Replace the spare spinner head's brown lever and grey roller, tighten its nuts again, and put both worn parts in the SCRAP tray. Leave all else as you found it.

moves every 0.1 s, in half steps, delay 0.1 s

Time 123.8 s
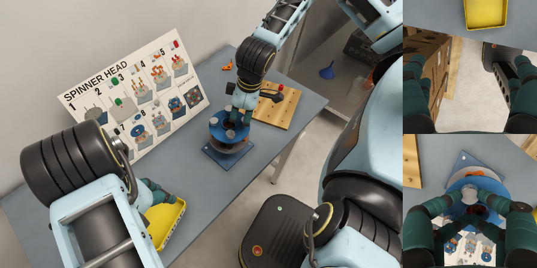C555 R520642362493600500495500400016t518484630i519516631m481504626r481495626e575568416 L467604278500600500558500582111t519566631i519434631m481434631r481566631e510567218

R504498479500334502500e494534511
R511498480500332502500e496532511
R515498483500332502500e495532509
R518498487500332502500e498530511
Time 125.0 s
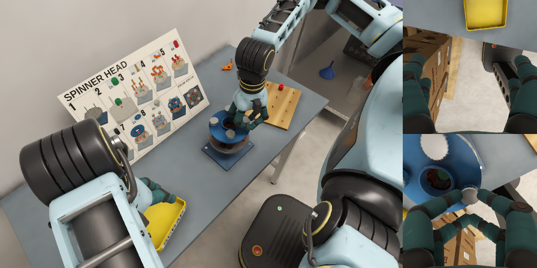C555 R525642358502600492597500524016t518484630i519516631m481504626r481495626e574578419 L467604278500600500558500582111t519566631i519434631m481434631r481566631e510567218

Rt500529484i500458469m500471476r500529477
Rt500511496i500483493m500489494r500511494
R500498498500510500500t500499500i500501500m500501500r500499500
R494496501500552500500t500497500i500503500m500503500r500497500
R489494508500600500500t500496500i500503500m500503500r500497500e508482501
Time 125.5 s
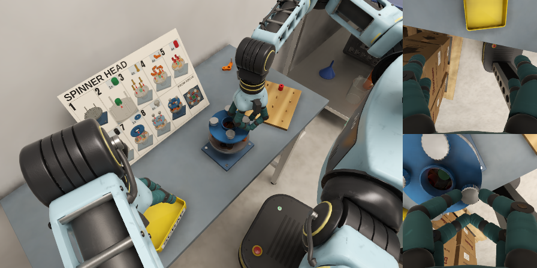C555 R525641358502600492598499518021t518482630i519519631m481507627r481493627e574578419 L467604278500600500558500582111t519566631i519434631m481434631r481566631e510567218

R488494512500640500500e513474502
R488494514500658500500t500499500e514468500
R492496514500664500500t500501500m500506501r500495501e511466496
R492498514500666502500t500500501i500501500m500509503r500491503e509466492
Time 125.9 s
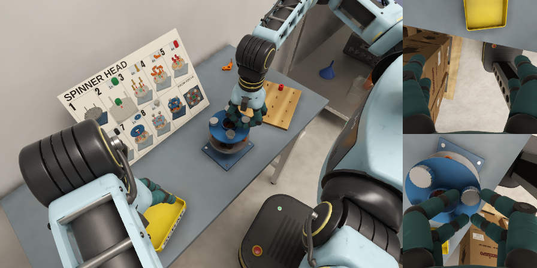C555 R522641360496600493583500444025t518480630i519521631m481509627r481491627e575574419 L467604278500600500558500582111t519566631i519434631m481434631r481566631e510567218

R494498513500666502500t500499501m500511504r500489504e504464487
R498498513500668502500t500498501i500501500m500509503r500491503e502464486
R500498514500668500500i500501500m500507502r500493502e499464482
R504500513498668500500e499464480
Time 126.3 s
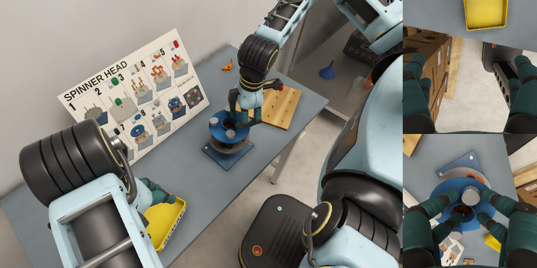C555 R521641362492600500508500400027t518478631i519522631m481520630r481480630e576568417 L467604278500600500558500582111t519566631i519434631m481434631r481566631e510567218

R506500513498666500500t500499500m500503501e498466478
R508498513500666500500e498466478
R512498512500666500500e496466474
R514498510500668500500e495466472
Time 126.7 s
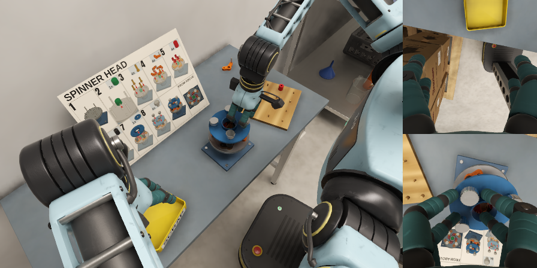C555 R522641364495600506428500431028t518478631i519522631m481522631r481478631e576563413 L467604278500600500558500582111t519566631i519434631m481434631r481566631e510567218

R515500505500668500500e497466472
R517500503500668500500e497468472
R516498499500666500500e497470472
R516498497500666500500e499470472
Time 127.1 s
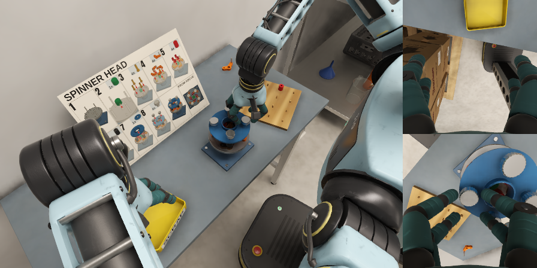C555 R524641364501600508401500513028t518477631i519522631m481522631r481478631e575557409 L467604278500600500558500582111t519566631i519434631m481434631r481566631e510567218

R515498495500666500500e501470471
R513500492500666500500e503470471
R517502491500668500500e505468473
R518502489500668500500e509466470
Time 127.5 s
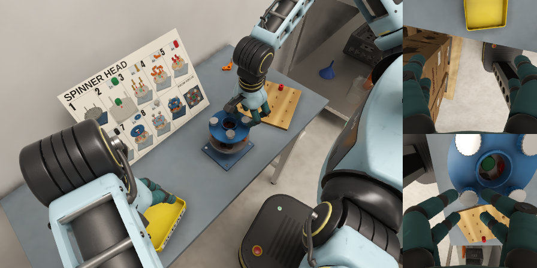C555 R526641363507600504448500586028t518477631i519522631m481522631r481478631e576552405 L467604278500600500558500582111t519566631i519434631m481434631r481566631e510567218

R516502485500668500500e510462466
R513502482500658500500
R507502484500616500500
R505500491500568500500
